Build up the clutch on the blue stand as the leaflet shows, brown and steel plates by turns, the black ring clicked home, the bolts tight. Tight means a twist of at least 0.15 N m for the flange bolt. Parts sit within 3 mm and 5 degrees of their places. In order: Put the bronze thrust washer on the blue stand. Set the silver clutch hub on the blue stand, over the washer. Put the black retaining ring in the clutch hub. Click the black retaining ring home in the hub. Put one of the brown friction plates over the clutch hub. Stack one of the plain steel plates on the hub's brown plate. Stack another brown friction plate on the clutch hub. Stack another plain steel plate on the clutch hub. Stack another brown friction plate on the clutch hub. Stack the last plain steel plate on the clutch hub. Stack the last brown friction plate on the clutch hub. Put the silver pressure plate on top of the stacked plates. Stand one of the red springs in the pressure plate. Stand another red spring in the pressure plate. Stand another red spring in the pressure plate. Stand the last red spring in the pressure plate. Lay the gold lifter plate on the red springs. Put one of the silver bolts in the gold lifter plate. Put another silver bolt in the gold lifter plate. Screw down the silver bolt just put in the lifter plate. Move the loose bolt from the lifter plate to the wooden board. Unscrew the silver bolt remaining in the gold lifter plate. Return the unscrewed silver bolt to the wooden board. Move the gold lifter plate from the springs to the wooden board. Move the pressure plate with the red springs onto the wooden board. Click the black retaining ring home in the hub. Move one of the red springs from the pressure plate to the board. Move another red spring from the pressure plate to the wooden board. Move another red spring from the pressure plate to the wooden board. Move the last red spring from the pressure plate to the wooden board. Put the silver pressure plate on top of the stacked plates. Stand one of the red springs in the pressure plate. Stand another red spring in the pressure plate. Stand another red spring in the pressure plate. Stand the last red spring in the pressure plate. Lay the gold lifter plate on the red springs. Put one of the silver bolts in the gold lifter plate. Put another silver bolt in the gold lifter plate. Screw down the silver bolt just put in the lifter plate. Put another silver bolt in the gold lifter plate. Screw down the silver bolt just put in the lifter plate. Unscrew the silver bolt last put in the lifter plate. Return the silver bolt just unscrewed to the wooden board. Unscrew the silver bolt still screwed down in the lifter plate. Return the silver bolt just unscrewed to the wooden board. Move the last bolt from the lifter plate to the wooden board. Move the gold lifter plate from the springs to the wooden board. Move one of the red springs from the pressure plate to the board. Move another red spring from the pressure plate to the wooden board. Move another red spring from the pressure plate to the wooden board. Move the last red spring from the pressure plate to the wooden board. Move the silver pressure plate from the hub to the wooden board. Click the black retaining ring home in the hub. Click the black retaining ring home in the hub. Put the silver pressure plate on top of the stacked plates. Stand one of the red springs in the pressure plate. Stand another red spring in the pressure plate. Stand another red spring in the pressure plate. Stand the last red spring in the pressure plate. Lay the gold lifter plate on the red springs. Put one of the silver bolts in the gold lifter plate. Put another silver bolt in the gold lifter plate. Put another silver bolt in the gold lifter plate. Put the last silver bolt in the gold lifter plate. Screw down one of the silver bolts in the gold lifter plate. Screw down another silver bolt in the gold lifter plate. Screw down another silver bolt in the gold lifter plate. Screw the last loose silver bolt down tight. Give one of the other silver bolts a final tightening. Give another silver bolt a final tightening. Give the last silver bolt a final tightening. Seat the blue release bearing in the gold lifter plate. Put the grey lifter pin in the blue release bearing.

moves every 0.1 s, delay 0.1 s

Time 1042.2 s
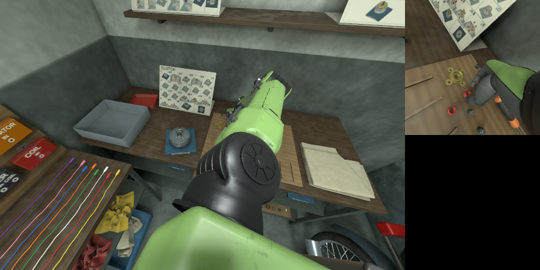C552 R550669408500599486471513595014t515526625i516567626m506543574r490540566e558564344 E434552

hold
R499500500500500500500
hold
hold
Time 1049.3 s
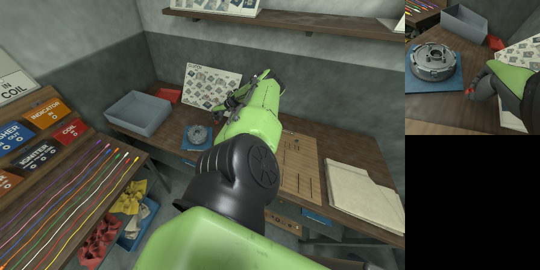C552 R526660403499599486416507553004t515533625i515560626m507544567r490541559e554564346 E434552

R479491492502482502500
R479491491502481502500
R479491490502481502500
R479491490502482501500
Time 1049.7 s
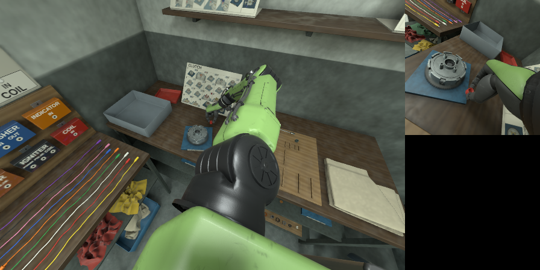C552 R516657399500599489404503528004t515533625i515560626m507544567r490541559e551561348 E434552

R479491490502482501500
R479490490503482502500
R479489490503481502500
R479489490502481501500
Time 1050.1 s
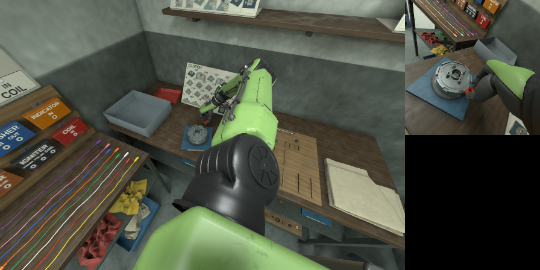C552 R507653396500600493400500501004t515533625i515560626m507544567r490541559e546558350 E434552

R479490489502482500500
R480490489502482500500
R480490489502482501500
R481490490502483501500
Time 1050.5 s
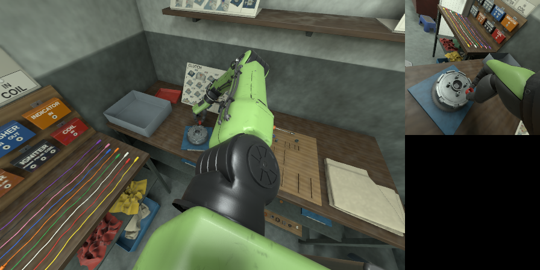C552 R498649391501600497404500473004t515533625i515560626m507544567r490541559e540553353 E434552

R484491491502485501500
R487494493501488500500
R491495495501492500500
R494497497501495500500
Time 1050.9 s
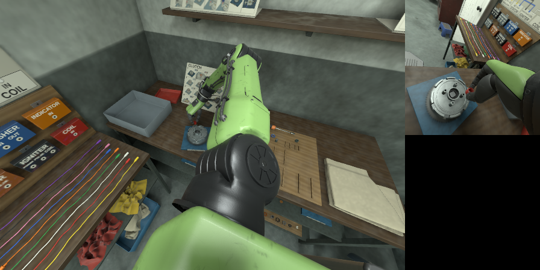C552 R492645388500600500411500454004t515533625i515560626m507544567r490541559e533549354 E434552

R497498498500497500500
R499499499500498500500
hold
hold
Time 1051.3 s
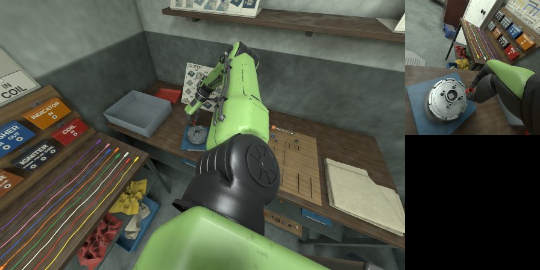C552 R490645387500600500414500450004t515533625i515560626m507544567r490541559e531548355 E434552

hold
R500505500e501505500
R500513500e501513500
R500519500e501519500
R500518501e500519500
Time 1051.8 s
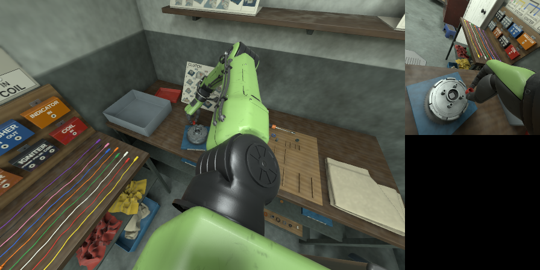C552 R491645387500600500414500450004t515533625i515560626m507544567r490541559e531548355 E434552

R500513501e500514500
R499505500
hold
hold
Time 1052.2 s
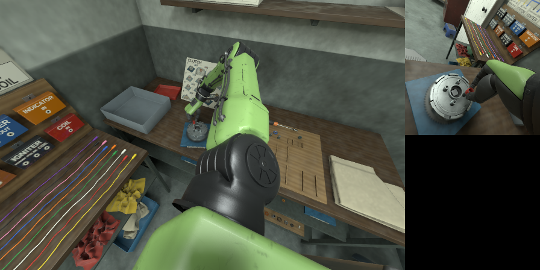C552 R490644388500600500414500450004t515533625i515560626m507544567r490541559e531548354 E434552

hold
hold
hold
hold
hold
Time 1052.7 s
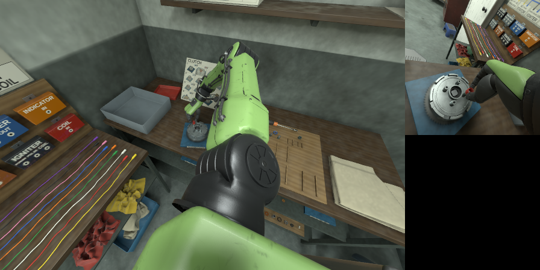C552 R490645387500600500414500450004t515533625i515560626m507544567r490541559e531548355 E434552

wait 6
R499500499
R499501499
R500501500
R500502500
R500503500
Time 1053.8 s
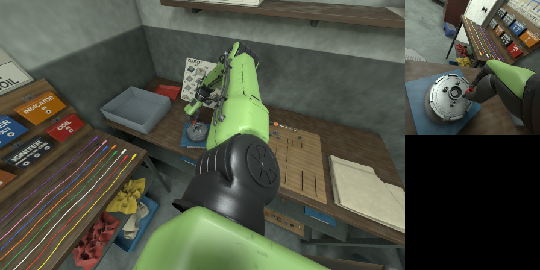C552 R490645387500600501414501450004t515533625i515560626m507544567r490541559e531548355 E434552

R500503500
R500503500
R500504500e500505500
R500505500e500506500
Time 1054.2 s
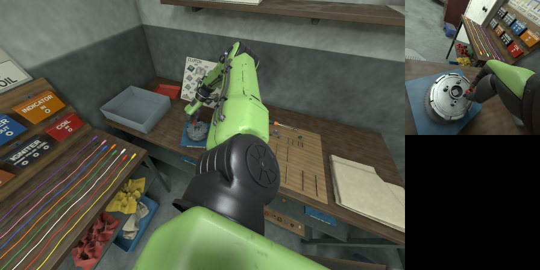C552 R490645387500600500414500450004t515533625i515560626m507544567r490541559e531548354 E434552

R499505500e500506500
R499504500e500504500
R500504500e501504500
R500504500e501504500
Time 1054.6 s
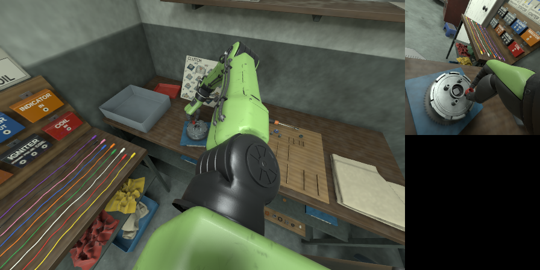C552 R490645387500600500414500450004t515533625i515560626m507544567r490541559e531548354 E434552

R500504499e501504500
R500504499e501504500
R500504500e501503500
R500503500
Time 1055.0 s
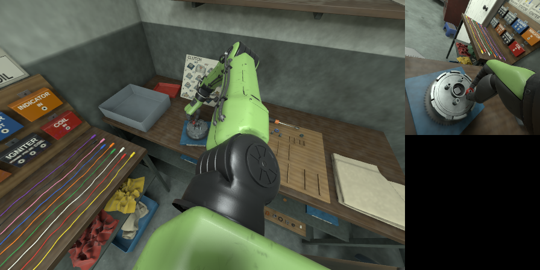C552 R490645387500600500414500450004t515533625i515560626m507544567r490541559e531548355 E434552

hold
R500501500
hold
hold
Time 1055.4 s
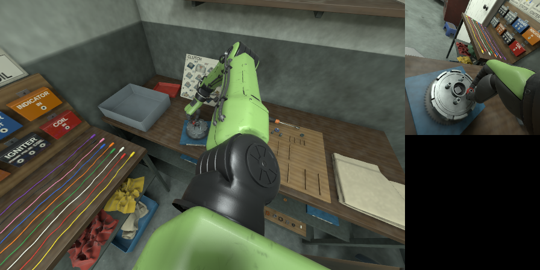C552 R490645387500600500414500450004t515533625i515560626m507544567r490541559e531548355 E434552

hold
Rt500507498i501493499
Rt500503499i500498499
Rt500499500i500501500
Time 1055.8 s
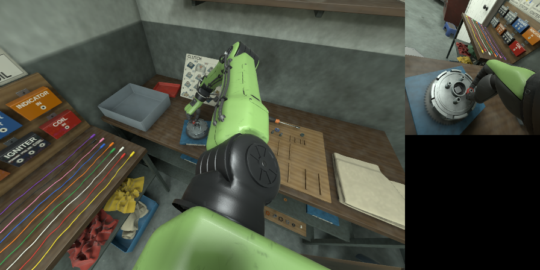C552 R490644388500600500414500450004t515533625i515561626m507544567r490541559e531548355 E434552

Rt500498500i500502499
Rt500497500i500503500
Rt500496500i499504500
Rt500495500i499505500m500500502r500499503
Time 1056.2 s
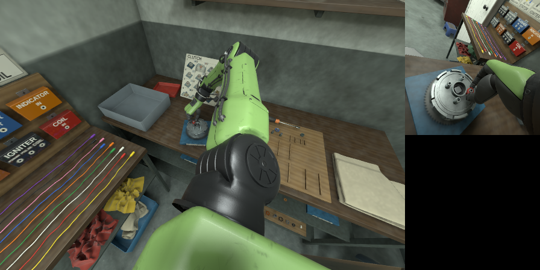C552 R490644388500600500414500450007t515531625i515563626m507544567r490541559e531548355 E434552

Rt500497499m500498504r500499505
Ri500501499m500498504r500499505
Rm500499504r500500504
hold
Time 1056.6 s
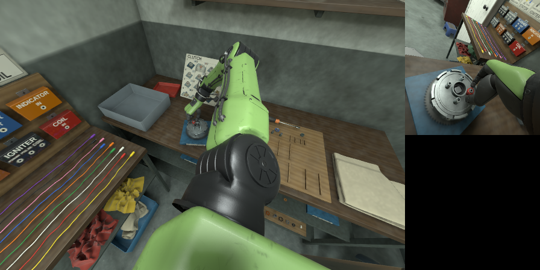C552 R490644388500600500414500450013t515527625i515567626m507542570r490540563e531548355 E434552

hold
Rm500501502
Rt500501500
hold
R500499499
R500495500499499500500
R500489501497498501500t500499500i500501500
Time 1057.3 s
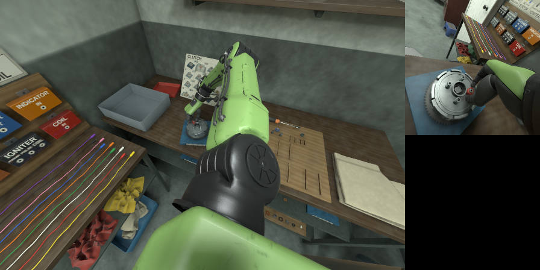C552 R490644387500600500414500450012t515528624i515567625m507543574r490540566e531548355 E434552

R500487503497501501500
R502488508497505501500
R514490518499510501500
R529492526500514500500
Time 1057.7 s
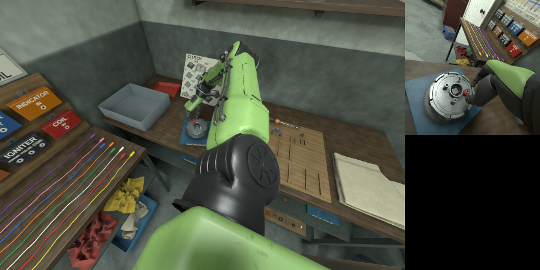C552 R491640389499600496413497451013t515527624i515568625m507543574r490540566e532548354 E434552

R542498523500513500500
R549503515499510500500
R551507507499509499500
R552509503499508499500
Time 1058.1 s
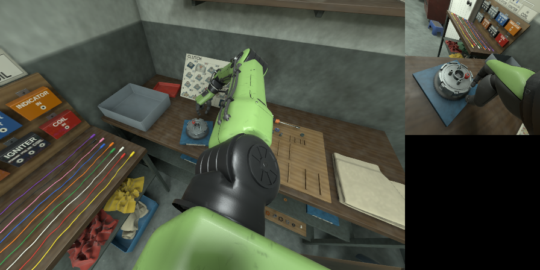C552 R507638398497600495405496468014t515527624i515568625m507543574r490540566e539553353 E434552

R552510500500507499500
R552509497500507499500
R552508495499508499500
R552508492500508499500
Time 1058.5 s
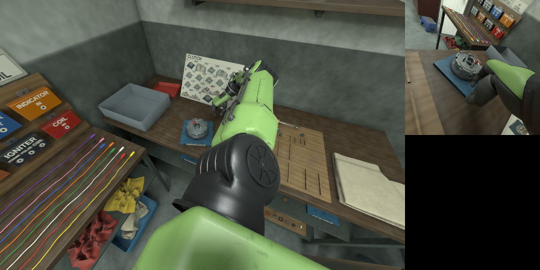C552 R530642399498600494402496479014t515527624i515568625m507543574r490540566e549560349 E434552

R551508490500507499500
R551507488500508499500
R551507486501508499500
R550508484501509499500
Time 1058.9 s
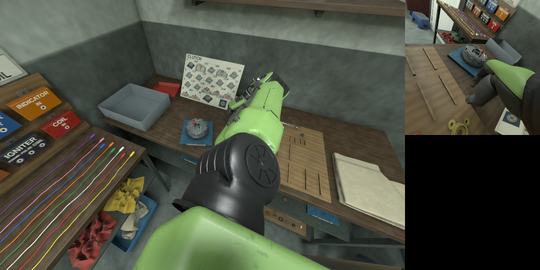C552 R552646395498600494400497491014t515527624i515568625m507543574r490540566e558566343 E434552

R544509484501509499500
R538511483502508499500
R528512486502507499500
R519512490501505499500
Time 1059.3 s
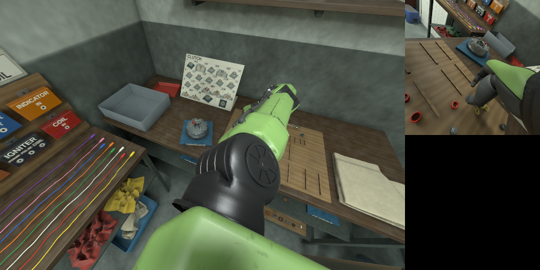C552 R572650388498600497400498504014t515527624i515568625m507543574r490540566e566572336 E434552

R511509493501503499500
R506506496501502499500
hold
R500501499
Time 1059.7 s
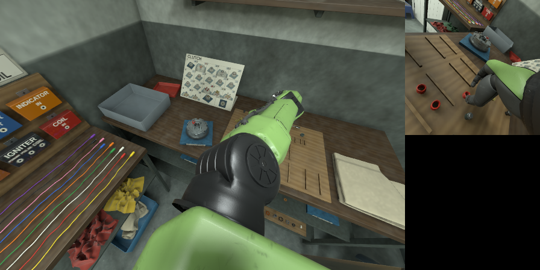C552 R578654385498600498400499509014t515527624i515568625m507543574r490540566e569574333 E434552

hold
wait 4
R501503500500502499500
R501507500501504499500
R501509500501504500500
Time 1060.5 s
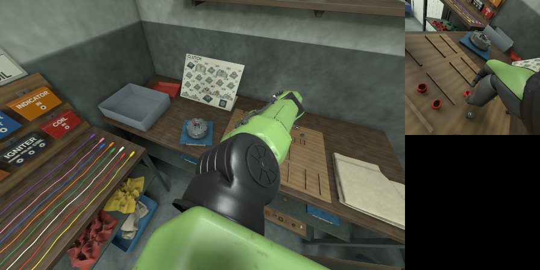C552 R578655385499600499401499511014t515527624i515568625m507543574r490540566e569575333 E434552

R500508500501503500500
R499506500501502499500
R500504500501502499500
R500502500
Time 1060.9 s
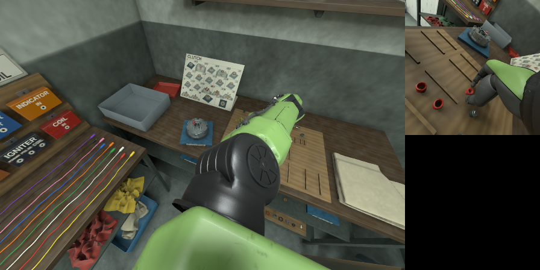C552 R578658385500600500401500515014t515527624i515568625m507543574r490540566e570576332 E434552

hold
hold
Rt500504500i500496500
Rt500505500
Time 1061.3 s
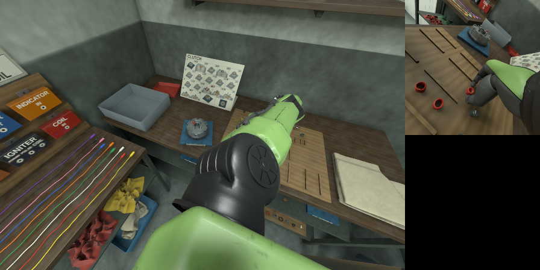C552 R578659385500600500401500517014t515527624i515568625m507543574r490540566e570576332 E434552

Ri500496500
Rt500504500i500495500
Rt500504500
Rt500504500i501495500
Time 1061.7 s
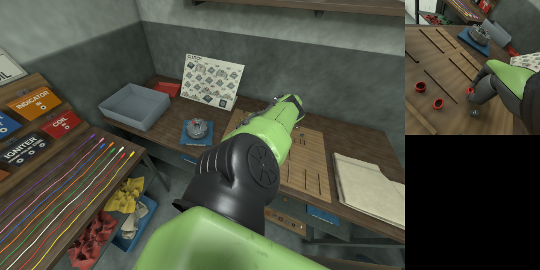C552 R578659385500600500401500516006t515532624i515562626m507543574r490540566e570576332 E434552

Rt500501500i500498500
Rt501505498i501494498m500501499r500500499
R500500499m500500497r500500497
Rt501507498i501493498
Rm500500497r500500497
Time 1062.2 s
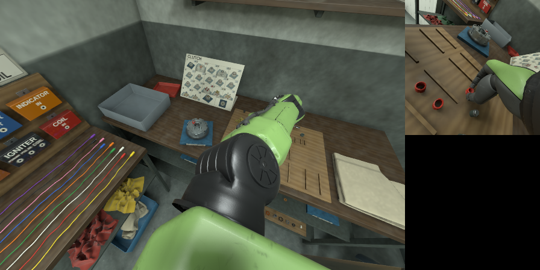C552 R578659385500600500401500516004t515533624i516561625m507544573r490540565e570576332 E434552

Rm500500497r500500497
Rm500500497
hold
R500495500m500501498r500501498e500494500
